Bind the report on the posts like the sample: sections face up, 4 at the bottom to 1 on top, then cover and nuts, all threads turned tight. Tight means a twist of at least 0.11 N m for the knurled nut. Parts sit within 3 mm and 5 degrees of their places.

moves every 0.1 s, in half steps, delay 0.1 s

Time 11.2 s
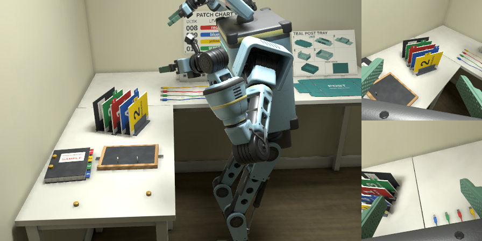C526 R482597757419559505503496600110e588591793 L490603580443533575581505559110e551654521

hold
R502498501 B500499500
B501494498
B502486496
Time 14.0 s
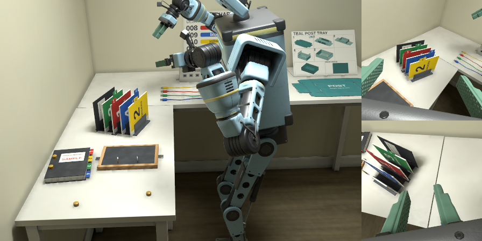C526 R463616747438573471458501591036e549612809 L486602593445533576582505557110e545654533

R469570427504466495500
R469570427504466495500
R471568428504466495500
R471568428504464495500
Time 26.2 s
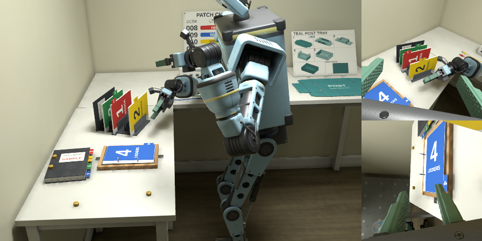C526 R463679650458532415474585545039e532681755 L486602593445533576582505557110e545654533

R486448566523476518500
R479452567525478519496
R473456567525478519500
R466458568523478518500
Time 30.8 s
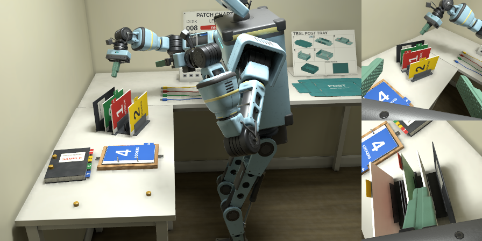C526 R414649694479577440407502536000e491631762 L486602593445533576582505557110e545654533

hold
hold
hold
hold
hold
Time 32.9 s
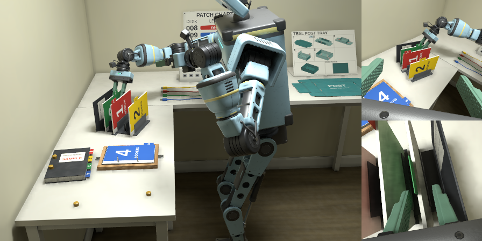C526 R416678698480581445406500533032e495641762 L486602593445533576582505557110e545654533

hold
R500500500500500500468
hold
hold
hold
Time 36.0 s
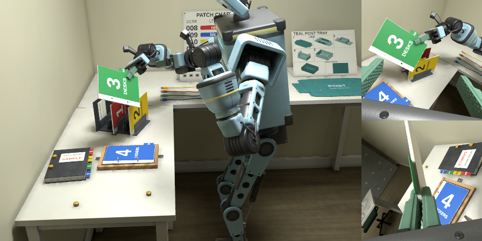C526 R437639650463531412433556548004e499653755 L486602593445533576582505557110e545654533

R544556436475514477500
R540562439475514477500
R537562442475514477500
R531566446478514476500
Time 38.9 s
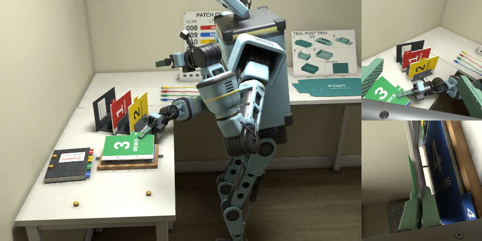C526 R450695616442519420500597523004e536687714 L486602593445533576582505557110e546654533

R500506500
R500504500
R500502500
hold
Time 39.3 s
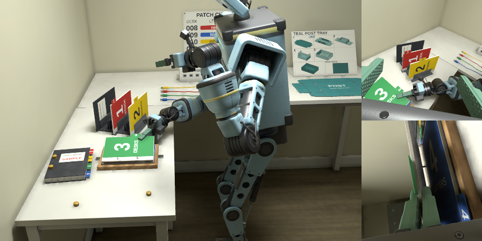C526 R450696616442519420500597523004e536687714 L486602593445533576582505557110e546654533

hold
R500500500500500500537
hold
hold
hold
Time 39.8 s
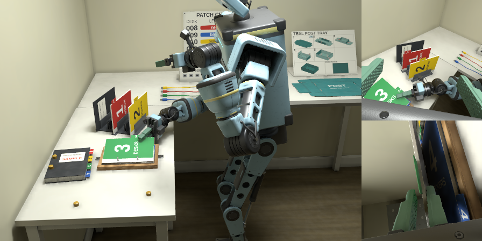C526 R450696616442519420500597523023e536687714 L486602593445533576582505557110e546654533

hold
hold
R501498503
R504498506
R510500513
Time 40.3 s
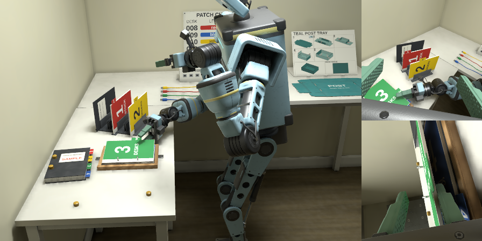C526 R450696616442519420500597523041e536687714 L486602593445533576582505557110e546654533

R517502522
R523500533
R528496542502498501500
R532496548505496504497
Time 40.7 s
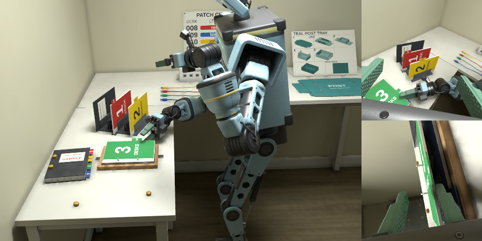C526 R453696621442519421500597523041e540689718 L486602593445533576582505557110e546654533

R532490550508492507500e511506563
R529484551513488510500e496500572
R524476553518484514500e481490579
R519468553522482515500e470482583
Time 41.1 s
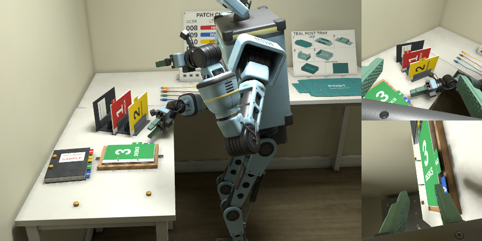C526 R459694631446521419494595529038e543690730 L486602593445533577582505557110e545654533

R517464554523480518500
R516464556523478518497
R511460557524478516500
R509460558524478516500
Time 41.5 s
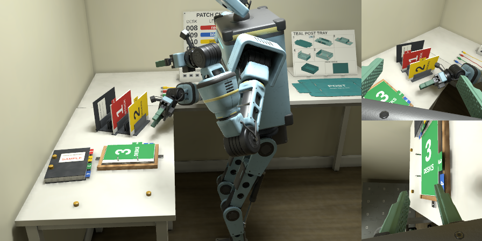C526 R463686643454529416477587543035e536685748 L486602593445533577582505557110e545654533

R504460558525478517500
R501460556525478517500
R500462554525478517500
R496464552524478516497e459434557
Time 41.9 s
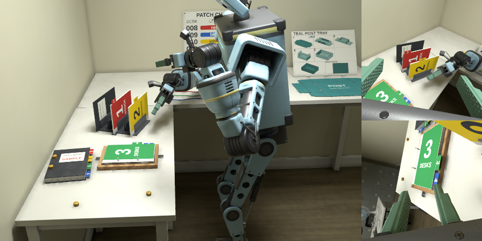C526 R464677656463539416459574553035e526674764 L486602593445533577582505557110e545654533

R492466551524478516500e462434551
R490470552524478514500
R490474550526478515500
R487474549525478517500
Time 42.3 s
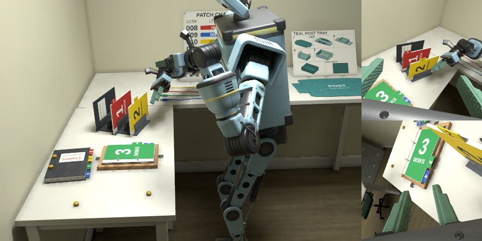C526 R463670667472551419442559557032e519661775 L486603593445533577582505557110e545654533

R486480546524478516500
R484482545524478514500
R484482545524478514500
R481484546525478517500
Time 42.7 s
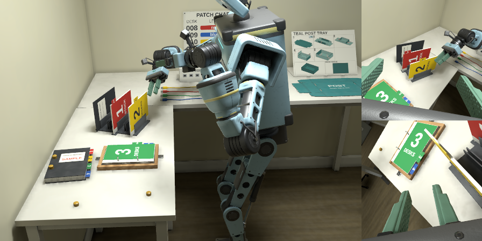C526 R460665677478562425427540555032e514650780 L486602593445533576582505557110e545654533

R482488544525478517500
R480490544524478514500
R481490542524478514500
R480494539524480516500
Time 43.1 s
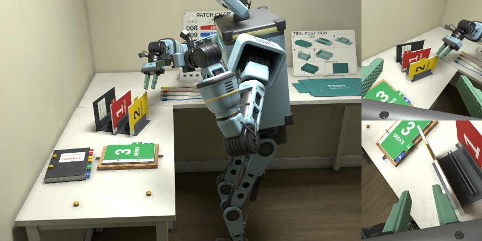C526 R456662687481573434415521548032e511643782 L486602593445533576582505557110e545654533

R480502533522482515500
R480512522521484513500
R481526505516486509500
R481538488510490506500
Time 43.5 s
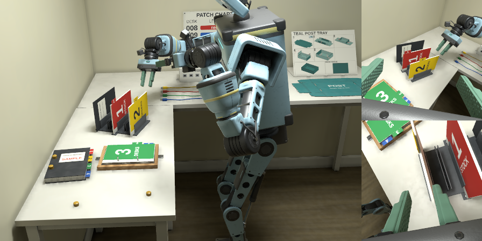C526 R452662694481581445407504537032e509639782 L486602593445533576582505557110e545654533

R484548476
R489552469
R490546472
R494534478
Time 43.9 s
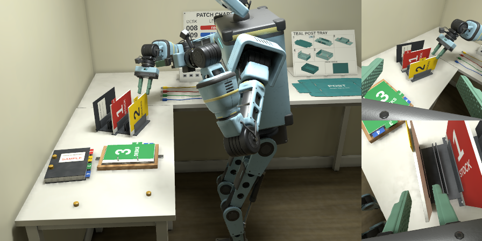C526 R449672689482583448406500533032e506643777 L486602593445533576582505557110e545654533

R495522485
R497514492
hold
hold
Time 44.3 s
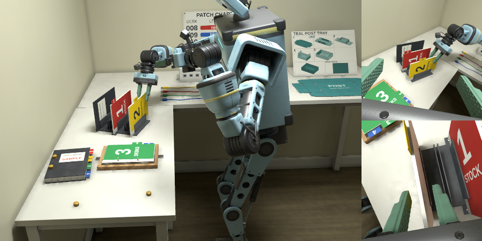C526 R447678686482583448406500533032e505645774 L486602593445533576582505557110e545654533

R501500498
hold
hold
hold
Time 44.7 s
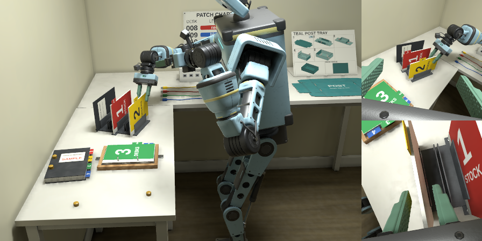C526 R447678686482583448406500533032e505645774 L486602593445533576582505557110e545654533

R500500500500500500467
hold
hold
hold
hold
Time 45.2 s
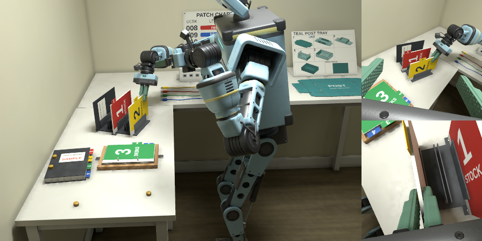C526 R447678686481583448406500533004e505645774 L486602593445533576582505557110e545654533

hold
R500494500
R500486500
R500468500
R500450500
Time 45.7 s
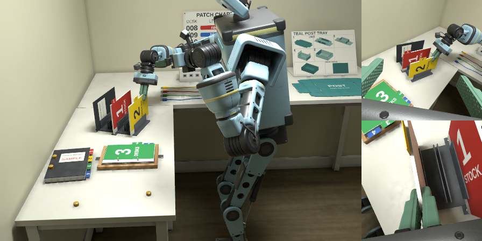C526 R447677686482583448406500533004e505645774 L486602593445533576582505557110e545654533

R501434498
R501424492496502498500
R499422480493504497500
R499428470487508495500
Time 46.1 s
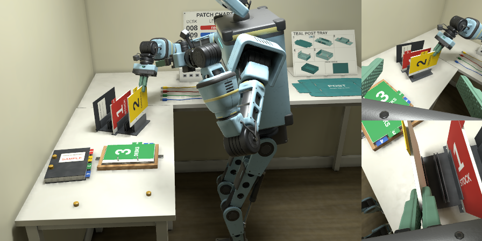C526 R447664685482583447406501534004e502640774 L486602593445533576582505557110e545654533

R500438457480514492500
R500452446476518490500
R498464441473518487500
R499476444474518485500
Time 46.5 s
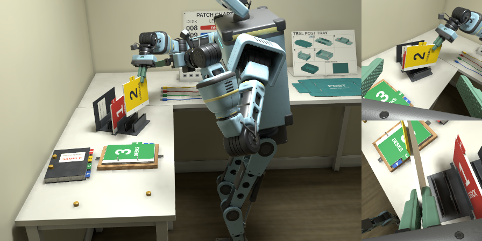C526 R447650676481576439410511542004e498638769 L486602593445533576582505557110e545654533

R498486447474520485500
R499494450472520484500
R499500450472520484500
R498504452473520482500
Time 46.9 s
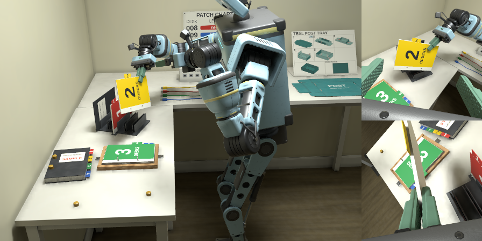C526 R447647665480565427419530550004e497643764 L486602593445533576582505557110e545654533

R497506454475518483500
R497512455475518483500
R499516454475520483500
R501520455473520482500
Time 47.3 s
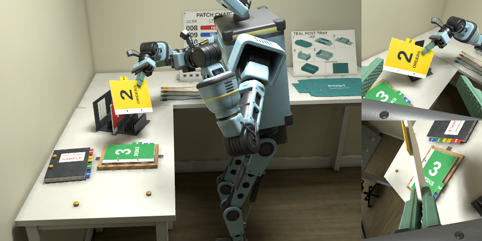C526 R446649655476553419432550553004e498650758 L486602593445533576582505557110e545654533

R501522455475518483500
R500526457475518481500
R500530457475520481500e524542469
R500534457475520481500
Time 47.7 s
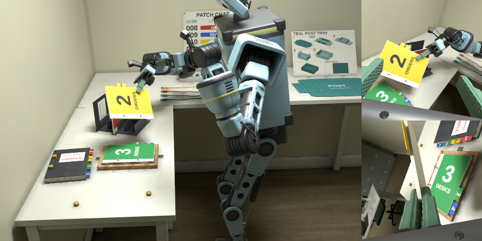C526 R446654645471541414447568550004e502660752 L486602593445533576582505557110e545654533

R501536455475520481500
R502540453475520481500
R504544452476520479500
R504548452476520479500
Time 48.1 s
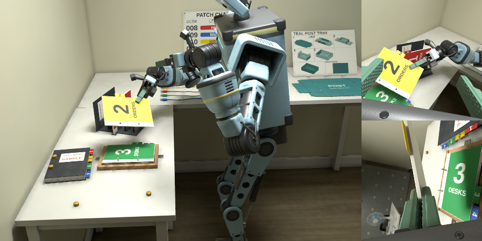C526 R446662635462530412466583543004e509671743 L486602593445533576582505557110e546654533

R504554452476520479500
R507560451478520480500
R509564452480520481500
R510568454481518484500
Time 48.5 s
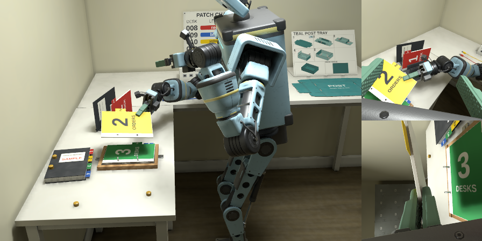C526 R447674625453522414485594532004e521681729 L486602593445533576582505557110e546654533

R509564463484514487500
R506554474489510489500
R504540484494506493500
R503526493
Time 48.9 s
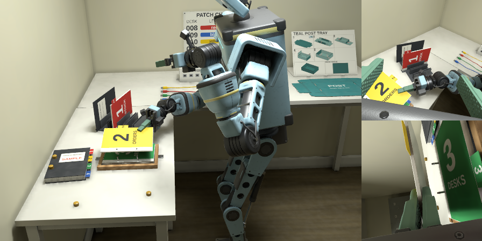C526 R449688617446518418499598522004e532686717 L486602593445533576582505557110e546654533

R501514498
R499504502
hold
hold
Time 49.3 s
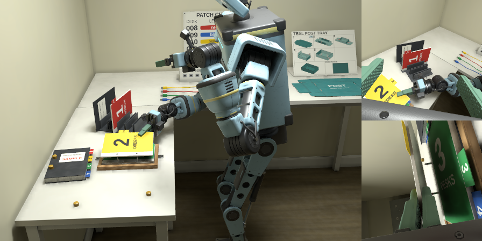C526 R450691616446517418500598521004e533686717 L486602593445533576582505557110e546654533

hold
R501500498
R501504498
R503508499
R501510498e495500507
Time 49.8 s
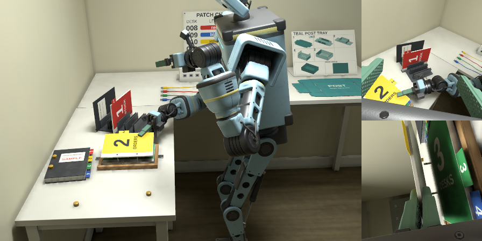C526 R450692616446517418500598521004e533686717 L486602593445533576582505557110e546654533

R500510500e493498506
R500510500e496498505
R500508500e497498503
R500510500e497500503
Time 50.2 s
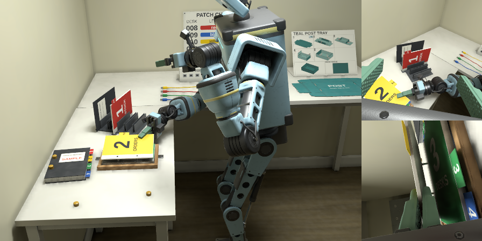C526 R450694616446517418500598521004e532686718 L486602593445533576582505557110e545654533

R500508500e497500503
R500506500e497500503
R500504500e499500502
Re499500502
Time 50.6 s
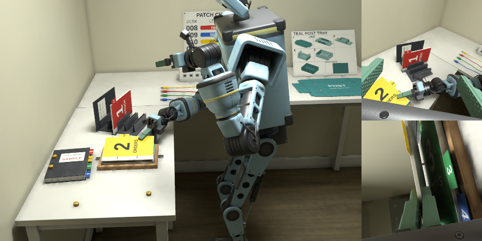C526 R450696616446517418500598521004e531686718 L486602593445533576582505557110e545654533

hold
hold
R500498500500500500526
hold
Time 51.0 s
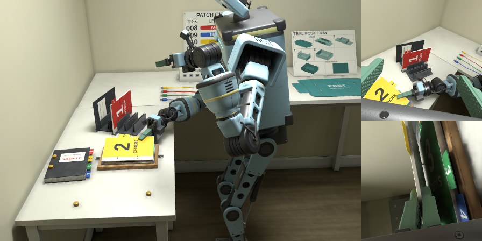C526 R450696616446518418500598521004e531686718 L486602593445533576582505557110e545654533

hold
hold
R502502501
R504500506
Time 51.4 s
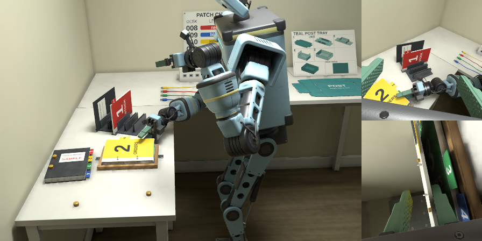C526 R450696616446517418500598521031e531686718 L486602593445533576582505557110e545654533

R510500513
R516500524
R521502532
R524498542501498503500
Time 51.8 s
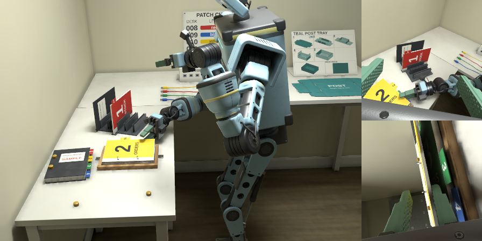C526 R452696619446518418500598521030e534687720 L486602593445533576582505557110e545654533

R524494551503496503500e513506557
R520488556508492506500e499496571
R513484557513488510500e481486579
R501476561516484513500e459472589
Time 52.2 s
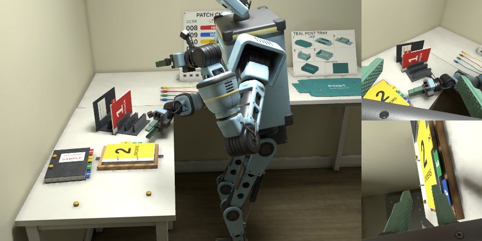C526 R457694630448519417496597525030e537688732 L486602593445533577582505557110e545654533

R495472565520480515500e444458594
R487464568523480518500e435442596
R485462569523478518500e434428594
R481460568523478518500e437420586
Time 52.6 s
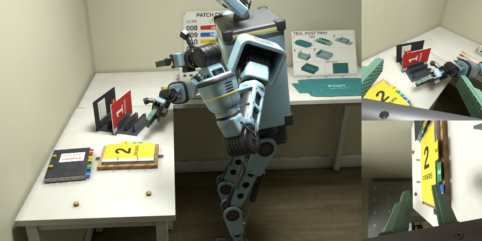C526 R455687644457527414480590538030e526680751 L486602593445533577582505557110e545654533

R476458568523478518500
R476460568525478519500
R475460567525478519500
R474460565523480518500
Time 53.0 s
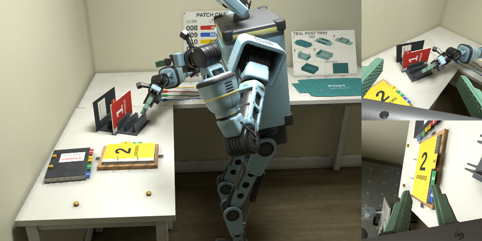C526 R450678659467537413461578548030e515663768 L486602593445533576582505557110e545654533

R474462563524480516500
R473466560524478516500
R472468558525478519500
R473470556525480519500
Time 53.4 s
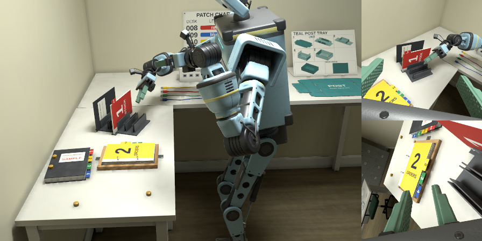C526 R445671673475548416444563553030e510650776 L486602593445533576582505557110e545654533

R474472554523480518500
R476476553523478518500
R478482549525478519500
R477484547525480519500
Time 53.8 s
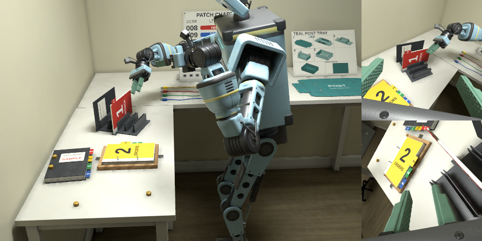C526 R440665684480560422428545553030e507642779 L486602593445533576582505557110e545654533

R477486547525480517500
R477488545525480517500
R481490542525480519500
R481494540525480519500
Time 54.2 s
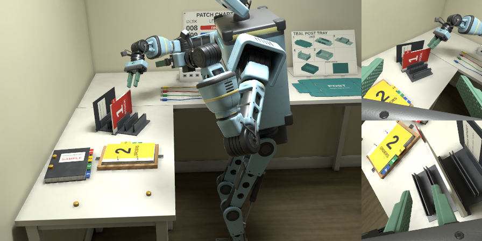C526 R435662694482571432415525547030e505636779 L486602593445533576582505557110e545654533

R482496538524480516500
R482504529522482515500
R482514518518486514500
R482528501513490510500
